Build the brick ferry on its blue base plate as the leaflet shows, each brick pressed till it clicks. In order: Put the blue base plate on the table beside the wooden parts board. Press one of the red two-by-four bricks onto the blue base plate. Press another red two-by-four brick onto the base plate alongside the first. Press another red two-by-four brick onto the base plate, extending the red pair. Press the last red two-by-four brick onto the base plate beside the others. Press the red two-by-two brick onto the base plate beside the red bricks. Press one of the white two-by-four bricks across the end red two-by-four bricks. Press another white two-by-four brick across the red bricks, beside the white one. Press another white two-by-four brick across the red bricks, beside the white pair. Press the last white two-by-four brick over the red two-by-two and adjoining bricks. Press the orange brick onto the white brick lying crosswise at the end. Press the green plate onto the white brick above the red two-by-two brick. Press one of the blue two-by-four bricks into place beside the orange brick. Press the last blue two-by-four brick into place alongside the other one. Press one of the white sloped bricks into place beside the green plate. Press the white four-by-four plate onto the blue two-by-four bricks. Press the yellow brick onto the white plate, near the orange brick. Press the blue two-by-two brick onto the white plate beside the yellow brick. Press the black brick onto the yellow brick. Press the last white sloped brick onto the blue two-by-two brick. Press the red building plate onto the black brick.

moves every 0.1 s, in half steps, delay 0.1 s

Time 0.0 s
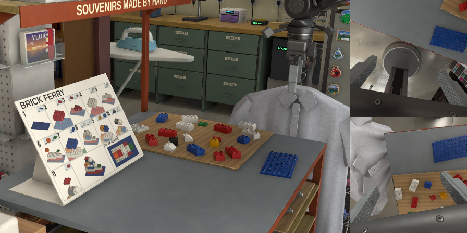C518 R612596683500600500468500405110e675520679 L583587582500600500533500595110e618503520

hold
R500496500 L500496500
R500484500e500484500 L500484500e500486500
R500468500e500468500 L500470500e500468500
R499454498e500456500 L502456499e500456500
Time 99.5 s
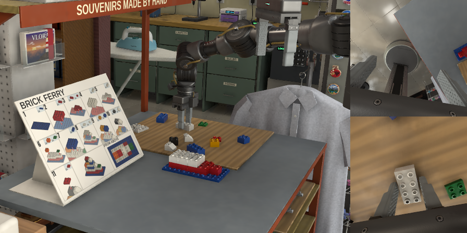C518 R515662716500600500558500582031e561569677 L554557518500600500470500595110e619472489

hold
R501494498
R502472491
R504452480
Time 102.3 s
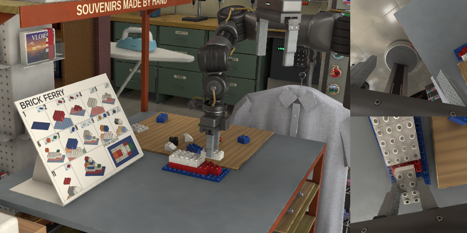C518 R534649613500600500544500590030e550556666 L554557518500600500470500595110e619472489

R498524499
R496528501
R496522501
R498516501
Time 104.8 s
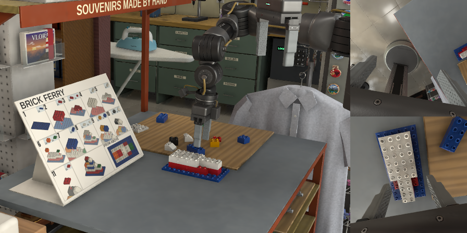C518 R521642625491600503539500592064e554552671 L555557517500600500470500595110e619473489

R417494584509486524500
R416494582510484526500
R416492582511484528500e530500531
R416492580509484531500
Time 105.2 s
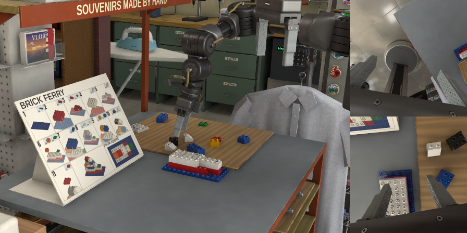C518 R504640641474596508529500596064e560552678 L554557518500600500470500595110e619473489

R413492579507484531500
R412494577507484531500
R411492577507484531500
R409492573505484530500
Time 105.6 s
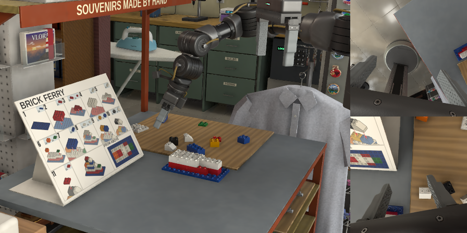C518 R487639657454589508518500598064e566554683 L554557518500600500470500595110e619472489

R406490570505484530500
R405490564503486530500
R403490559502486529500
R399492554501486525500e471514473
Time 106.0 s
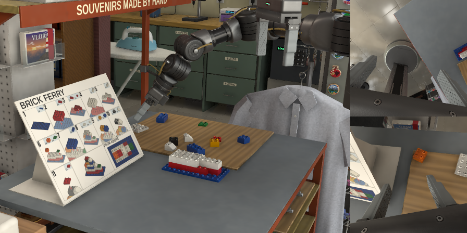C518 R467637671437578505508500600064e566558683 L554557518500600500470500595110e619472489

R399494547502488520500e456518457
R413502537501492516500e454526451
R435510528502496512500
R465510515500498506500
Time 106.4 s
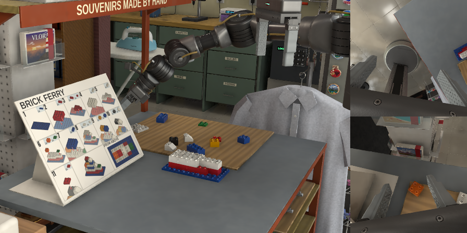C518 R450637680429571501501500600064e557562674 L554557517500600500470500595110e619472489

hold
hold
hold
hold
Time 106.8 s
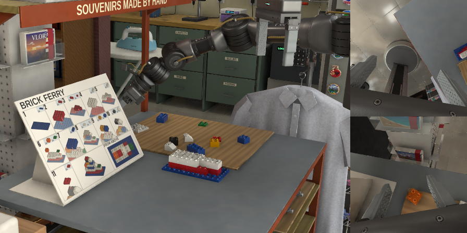C518 R449638680428570500501500600064e556564673 L554557518500600500470500595110e619472489

hold
hold
R499502498
hold
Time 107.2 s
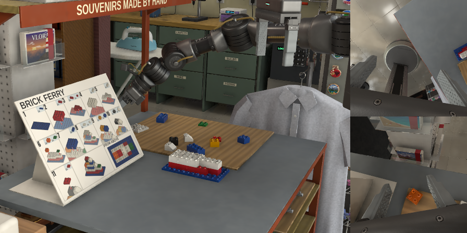C518 R448638680428570500501500600064e556564672 L554557518500600500470500595110e619472489

R499500498
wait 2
R500504500 L500504500
R500516500e500516500 L500518500e500518500
R500534500e500534500 L500536500e500536500
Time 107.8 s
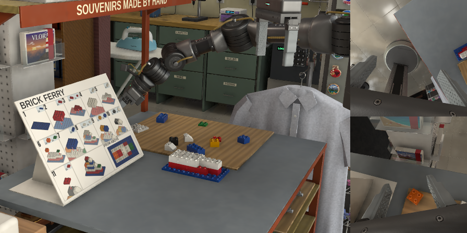C518 R448639680428570500501500600064e555565672 L554557518500600500470500595110e619474489

R500548500e500546500 L500548500e500546500
R498548501e500546500 L500548500e499544498
R500542500e500542500 L502542499e500542500
R502526499e503532503 L501526498e504534501
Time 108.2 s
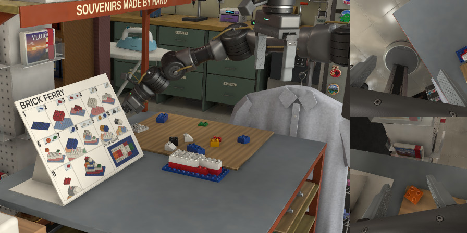C518 R448649680428570500501500600064e555574672 L554568518500600500470500595110e618483489

R502510499 L501510498
hold
hold
hold
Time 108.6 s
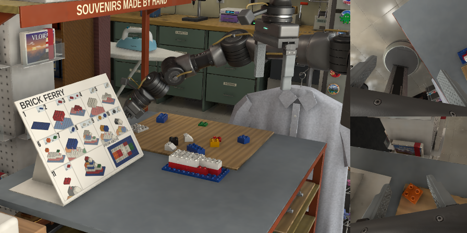C518 R448650680428570500501500600064e556576672 L554569517500600500470500595110e619485489

hold
R502514501
R505530503500502500500
R502542501
